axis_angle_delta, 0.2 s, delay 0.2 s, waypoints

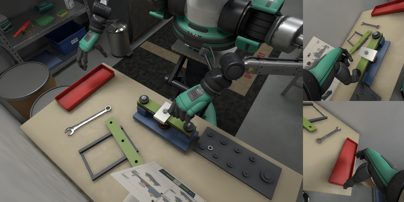R 404 -341 956, 0 1 -100, 98 -19 -1, 96, tips 15 -12 123, 21 106 124, 4 106 125, -13 107 122, -28 104 102. L 438 149 1001, -1 0 -100, -83 56 1, 16, tips 17 -25 106, 17 -69 107, 6 -44 74, -10 -40 66, -21 -39 59. Base. Camera 772 282 1542, -46 -38 -80, -60 80 -3

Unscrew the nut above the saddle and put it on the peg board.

right position: 0.0 0.0 0.0; rotation: -0.23 0.07 0.97 0.4; thumb: 0.0 0.0 0.0
left position: 0.8 -6.9 -1.3; rotation: -0.03 -0.04 -1.00 11.0; gripper: 1.7; thumb: 0.0 0.0 0.0; middle: 0.0 0.0 0.0; ring: 0.0 0.0 0.0; little: 0.0 0.0 -0.1
base: 0.0 0.0 0.0
